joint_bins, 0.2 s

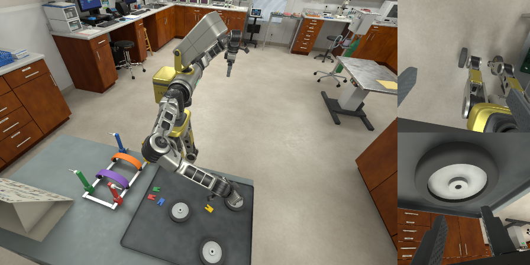R joints 95 86 -127 91 -49 32 -67, 429 -432 75, 47 40 -79, -66 75 -1, 42. L joints 117 65 -73 128 -53 113 -107, 267 241 388, 0 0 -100, 0 -100 0, 110. Torso joints 478. Base. Camera 317 -923 883, -14 73 -67, 97 23 5

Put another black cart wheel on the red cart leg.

112 118 128 120 152 116 105 97 128 128 128 128 128 128 128 255 128 128 128 128
